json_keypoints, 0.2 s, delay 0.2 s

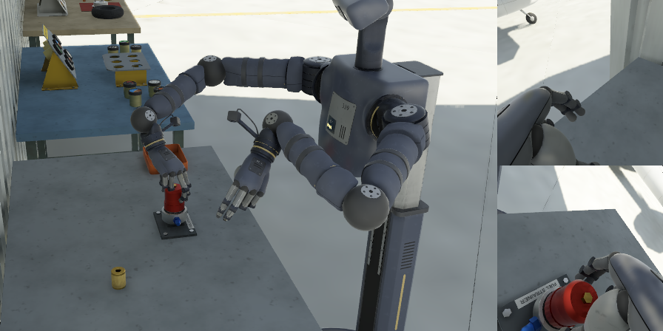R 541 -160 105, 0 -1 -100, -43 90 -1, 64, tips 15 7 125, 23 86 126, 7 86 126, -10 41 62, -22 40 57. L 518 192 239, 39 -22 -89, -49 -87 0, 64, tips 15 -7 125, 24 -87 126, 6 -86 125, -10 -40 66, -21 -39 60. Base. Camera 1006 1441 962, -36 -83 -42, -92 38 4
{"right": {"points": [540.5, -159.3, 224.8, 558.8, -197.8, 105.0, 522.4, -122.3, 104.6], "thumb": [15.4, 7.2, 124.6], "index": [23.5, 86.1, 125.8], "middle": [6.7, 85.9, 125.8], "ring": [-9.6, 40.7, 62.5], "little": [-22.0, 40.0, 56.6]}, "left": {"points": [470.3, 218.3, 345.7, 497.1, 155.1, 238.6, 538.4, 228.8, 238.7], "thumb": [14.9, -7.1, 124.5], "index": [23.6, -86.7, 125.5], "middle": [6.1, -86.4, 125.1], "ring": [-9.6, -40.0, 65.8], "little": [-21.1, -39.1, 59.7]}, "base": [0.0, 0.0, 0.000]}

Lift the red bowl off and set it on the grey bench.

{"right": {"points": [540.0, -159.5, 225.6, 527.1, -199.1, 105.6, 553.0, -120.4, 105.5], "thumb": [15.4, 8.2, 124.6], "index": [23.4, 85.9, 125.8], "middle": [6.7, 86.7, 125.8], "ring": [-9.6, 41.0, 65.2], "little": [-21.8, 39.9, 58.0]}, "left": {"points": [470.3, 218.9, 345.8, 497.0, 155.7, 238.7, 538.3, 229.4, 238.9], "thumb": [15.2, -7.5, 124.3], "index": [23.6, -86.9, 125.5], "middle": [6.0, -86.8, 125.7], "ring": [-9.7, -40.0, 65.5], "little": [-20.9, -39.1, 59.8]}}
